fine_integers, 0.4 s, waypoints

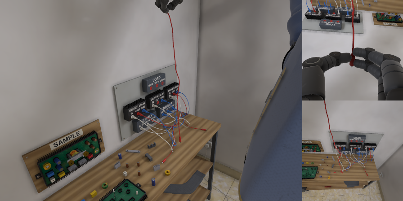R 604 -161 794, 65 -1 -76, 2 100 0, 3, tips 0 -14 160, 15 9 161, -15 13 161. Base. Camera 113 538 750, 60 -70 -40, -77 -63 -6
60433,-16096,79431,224,24323,-108,268,0,-1400,15972,1517,928,16091,-1517,1308,16135,0,0,0

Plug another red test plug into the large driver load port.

58576,-20398,77500,271,24395,-197,0,0,825,14340,1517,-790,14870,-1517,-826,14873,-6,-2,-2
